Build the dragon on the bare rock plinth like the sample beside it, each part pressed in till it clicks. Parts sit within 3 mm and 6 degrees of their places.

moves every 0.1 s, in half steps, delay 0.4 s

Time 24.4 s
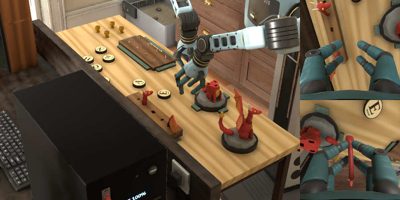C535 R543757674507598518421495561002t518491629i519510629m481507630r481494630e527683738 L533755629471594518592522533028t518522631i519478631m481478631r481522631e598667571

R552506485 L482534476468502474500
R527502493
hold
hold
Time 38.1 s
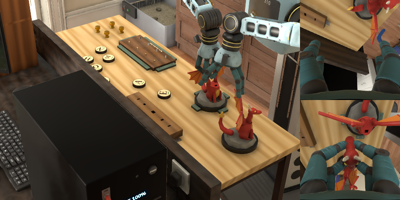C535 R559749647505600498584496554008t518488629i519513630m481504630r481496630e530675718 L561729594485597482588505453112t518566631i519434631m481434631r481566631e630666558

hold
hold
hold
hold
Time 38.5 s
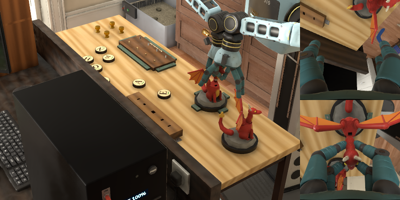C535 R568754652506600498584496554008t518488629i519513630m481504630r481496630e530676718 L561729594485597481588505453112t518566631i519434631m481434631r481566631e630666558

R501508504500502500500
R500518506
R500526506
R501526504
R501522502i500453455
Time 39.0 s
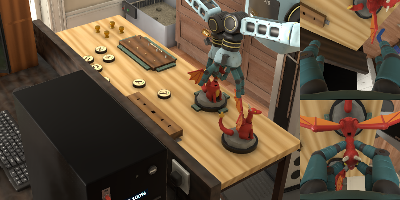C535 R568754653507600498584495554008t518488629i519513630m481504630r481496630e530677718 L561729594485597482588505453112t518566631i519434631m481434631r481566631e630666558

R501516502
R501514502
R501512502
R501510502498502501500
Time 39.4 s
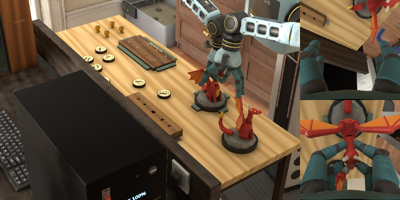C535 R568758653507600498585495553008t518488629i519513630m481504630r481496630e529678718 L561729594485597482588505453112t518566631i519434631m481434631r481566631e630666558

R501508502
hold
R499506502500500500500
hold
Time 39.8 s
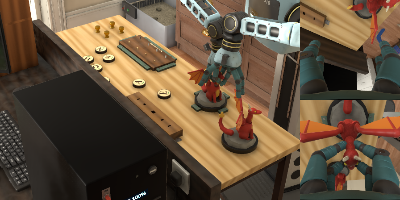C535 R568761653507600498585495553008t518488629i519513630m481504630r481496630e529680717 L561729594485597482588505453112t518566631i519434631m481434631r481566631e630666558

hold
hold
R501510502
R501518502
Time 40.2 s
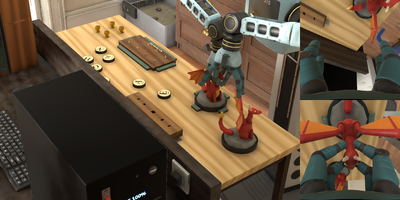C535 R568761653506600498585496552008t518488629i519513630m481504630r481496630e529680717 L561729594485597481588505453112t518566631i519434631m481434631r481566631e630666558

R501524504
R501528504
R501528504t501532479i500454458
R499528504
hold
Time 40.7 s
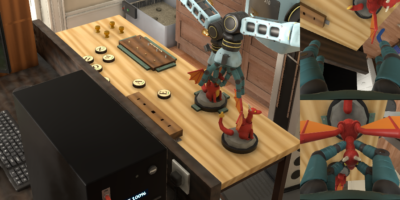C535 R568762653506600498585496553008t518488629i519513630m481504630r481496630e529680716 L561729594485597481588505453112t518566631i519434631m481434631r481566631e630666558

hold
R499510504
R499500504
R499494504
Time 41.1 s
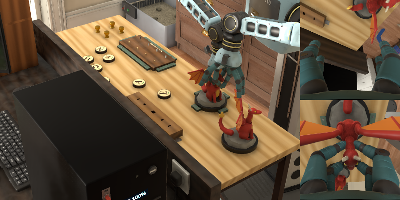C535 R568763653506600498585496553008t519488628i519512630m481504630r481496630e529681716 L561729594485597481588505453112t518566631i519434631m481434631r481566631e629666558

R501490504
L501498502
hold
hold
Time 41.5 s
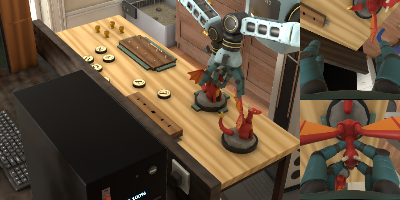C535 R568763653506600499585496553008t519488628i519512630m481504630r481496630e530681716 L561729594485597482588505453112t518566631i519434631m481434631r481566631e629666558

hold
hold
R502496501t500518491i500472483m500472480r500528480
Rt499500500i500499500m500499500r500499500
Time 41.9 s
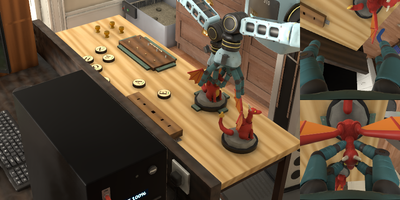C535 R568763653507600498585496553008t519488629i519512630m481504630r481496630e529681717 L561729594485597482588505453112t518566631i519434631m481434631r481566631e630666558

R501498502t500498500i500502500m500502500r500498500
Rt500496500i500504500m500504500r500496500
Rt500489501i500510500m500516500r500485500
R501494502t500482501i500515500m500520500r500480500
R499472502t500488501i500511500
R499442502t500496501i500506500
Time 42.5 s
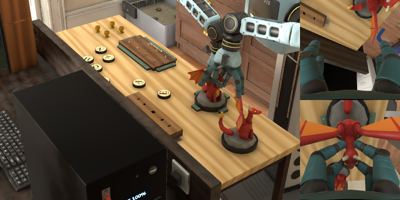C535 R568763653507600497585496553013t519486629i519515631m481506631r481493631e529681717 L561729594485597482588505453112t518566631i519434631m481434631r481566631e630666558

R501402504m500505500
R497372512r500498500
R482370536
R464386569t500494500i500506500m500507500r500493500
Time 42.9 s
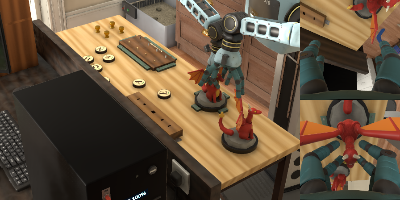C535 R568761653506600498585496553040t519471630i519527631m481523631r481477631e529680717 L561729594485597482588505453112t518566631i519434631m481434631r481566631e630666558

R441418606t500482500i500518500m500519500r500481500
R426446631t500471500i500529500m500529500r500471500
R420464646t500471500i500533500m500533500r500467500
R420470644t500479499e546516671
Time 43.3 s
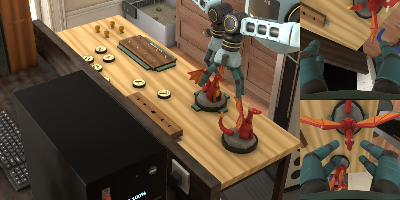C535 R567743655506600497585496552040t519472631i519528631m481528631r481473631e530672723 L561729594485597482588505453112t518566631i519434631m481434631r481566631e630666558

R431476626t500489499
R447480599
R468488562
R485494531
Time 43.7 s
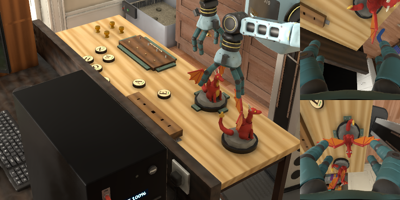C535 R556732673506600496585496553091t519445632i519553632m481553632r481447632e531670748 L561729594485597482588505453112t518566631i519434631m481434631r481566631e630666558

hold
hold
hold
hold
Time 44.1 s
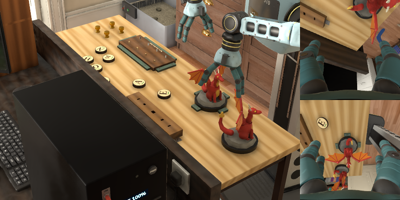C535 R546728691507600496585496553112t519434631i519566631m481566631r481434631e539673769 L561729594485597481588505453112t518566631i519434631m481434631r481566631e630666558

hold
hold
hold
hold
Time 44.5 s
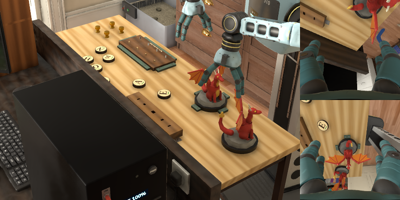C535 R545728692507600497585496553112t519434631i519566631m481566631r481434631e540674770 L561729594485597481588505453112t518566631i519434631m481434631r481566631e630666558

hold
hold
hold
hold
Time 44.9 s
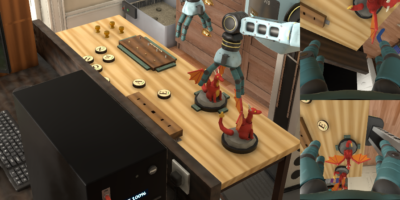C535 R545728692506600498585496553112t519434631i519566631m481566631r481434631e540674770 L561729594485597481588505453112t518566631i519434631m481434631r481566631e630666558

hold
hold
hold
hold
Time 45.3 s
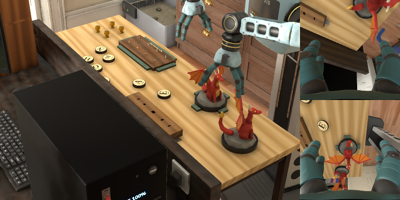C535 R545728692506600498585496552112t519434631i519566631m481566631r481434631e540674770 L561729594485597481588505453112t518566631i519434631m481434631r481566631e630666558

done
